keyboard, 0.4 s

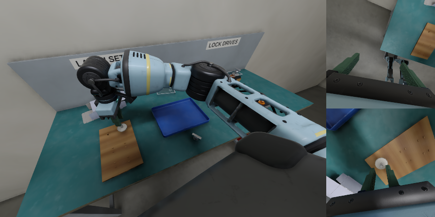R -181 352 278, 0 100 1, 6 1 -100, 28. L -424 154 0, 0 100 0, 89 0 46, 110. Base. Head -28 46. Camera 427, 0 72 70, 100 0 0

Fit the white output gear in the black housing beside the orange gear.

R> f21 s2
